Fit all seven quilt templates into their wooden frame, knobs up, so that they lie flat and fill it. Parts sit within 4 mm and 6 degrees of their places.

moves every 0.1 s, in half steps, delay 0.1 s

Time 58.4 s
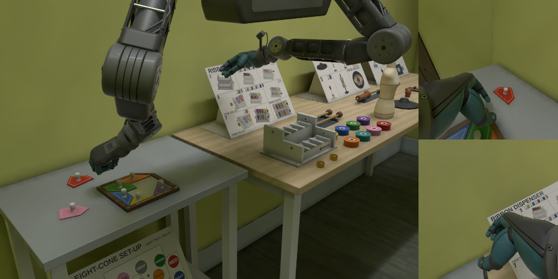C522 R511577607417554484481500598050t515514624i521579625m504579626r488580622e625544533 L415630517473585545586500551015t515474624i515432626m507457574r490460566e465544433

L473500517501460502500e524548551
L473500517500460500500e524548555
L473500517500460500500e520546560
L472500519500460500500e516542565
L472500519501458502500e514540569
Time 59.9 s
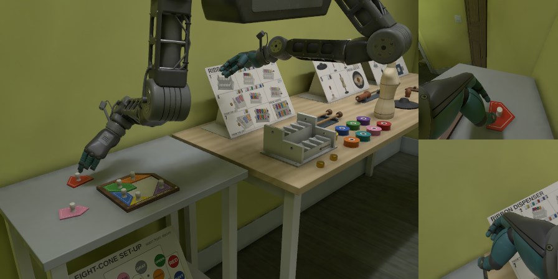C522 R512577607417554484481500598050t515514624i521579625m504579626r488580622e625544533 L399633526447584512522499598015t515474624i515432626m507457574r490460566e472564471

hold
L495504499
L488512500
L480520502
L476528503498500501500i500501500
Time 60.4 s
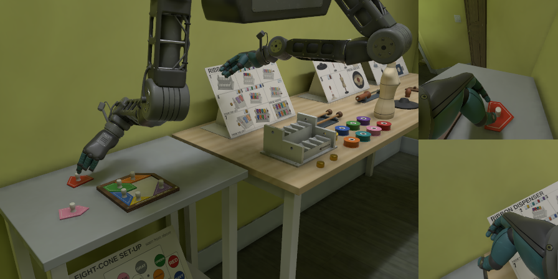C522 R512577607417554484481500598050t515514624i521579625m504579626r488580622e625544533 L397635526447584512522500597015t515474624i515432626m507457574r490460566e471565473

L474530504t500495499i500506499m500500499r500500499
L477526505t500495500i500506500m499500500r500500501
L483516503i500505500r500500501
Lt500497500i500504500m500500501
Lt500497500i501506500
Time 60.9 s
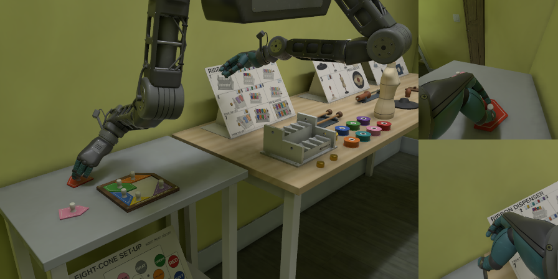C522 R512577607417554484481500598050t515514624i521579625m504579626r488580622e625544533 L392640527447584512522500597007t515469624i515439626m506457574r490460567e468565477

L500500500501502502500t500497500
Lt500499500
L500500500500500500500t500497499i500504498m500500499r500500499
Lt501492498i501508497m500500497r500500497
Lt501488497i502510496
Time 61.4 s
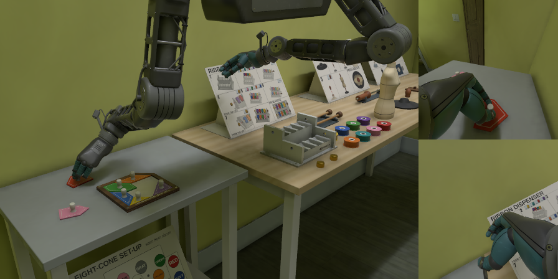C522 R512577607417554484481500598050t515514624i521579625m504579626r488580622e625544533 L392640527447584512523500597004t515468624i516442625m506457573r490460565e468565477

Lm500500497r500500497
L500494500i502511497m500500497r500500497e493498492
L500482500m500500497r500500497
L502464499500502500500i501511496m500500497r500500497
L503450498500504500500
